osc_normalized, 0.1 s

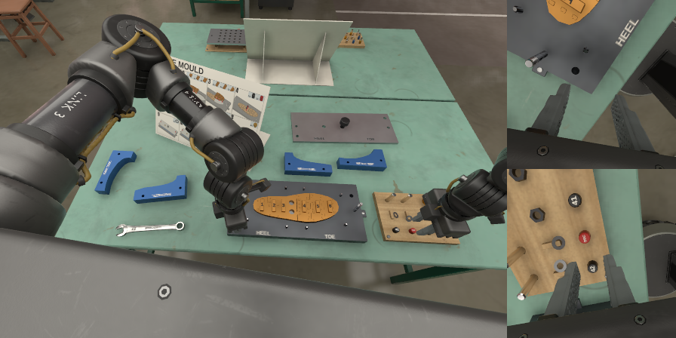R 387 -420 888, -1 0 -100, -100 -10 1, 28. L 317 92 908, 0 0 -100, -92 -40 0, 48. Base. Head 9 59. Camera 118 10 1516, 52 8 -85, 15 -99 0

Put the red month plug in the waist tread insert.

[0.005, -0.012, -0.014, 0.000, 0.000, 0.000, 0.49, 0.053, 0.130, 0.031, 0.000, 0.000, 0.000, 0.12, 0.000, 0.000, 0.000, 0.000, 0.000]
